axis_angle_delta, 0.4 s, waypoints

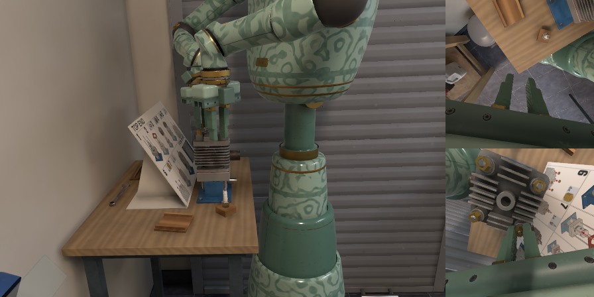R 275 -155 230, 0 0 -100, 100 6 0, 12. L 352 127 271, 0 0 -100, -97 -24 0, 22. Base. Camera 692 831 485, -42 -85 -31, -89 46 -4

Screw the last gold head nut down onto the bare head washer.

right position: 0.0 -0.2 0.0; rotation: 0.00 -0.01 -1.00 23.8; gripper: 2.2
left position: 0.0 -0.1 0.0
base: 0.0 0.0 0.0
